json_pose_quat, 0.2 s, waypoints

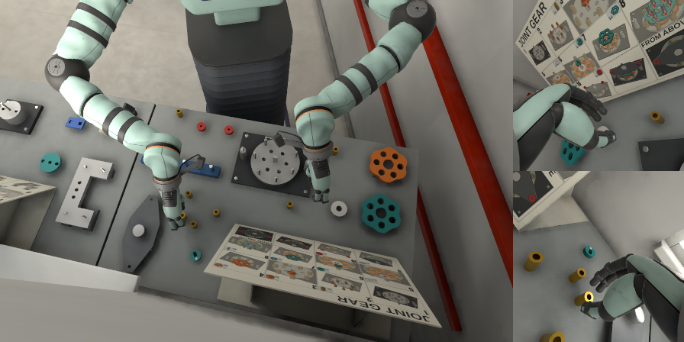R 600 -220 40, 0 -1 -100, 99 -17 0, 24, tips 13 21 105, 20 58 105, 5 57 105. L 603 121 111, -1 0 -100, -98 -18 1, 24, tips 13 -21 105, 20 -58 105, 5 -57 105. Base. Camera 851 -31 924, -36 2 -93, 14 99 -3
{"right": {"position": [0.600, -0.220, 0.040], "rotation": [0.002, 0.764, 0.645, -0.001], "gripper": 0.024, "thumb": [0.013, 0.021, 0.105], "index": [0.020, 0.058, 0.105], "middle": [0.005, 0.057, 0.105]}, "left": {"position": [0.603, 0.121, 0.111], "rotation": [0.003, 0.767, -0.642, -0.002], "gripper": 0.024, "thumb": [0.013, -0.021, 0.105], "index": [0.020, -0.058, 0.105], "middle": [0.005, -0.057, 0.105]}, "base": [0.000, 0.000, 0.000]}

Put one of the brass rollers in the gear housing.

{"right": {"position": [0.599, -0.220, 0.027], "gripper": 0.021, "thumb": [0.013, 0.024, 0.105], "index": [0.020, 0.056, 0.105], "middle": [0.005, 0.054, 0.105]}, "left": {"position": [0.604, 0.121, 0.111], "middle": [0.005, -0.058, 0.105]}}
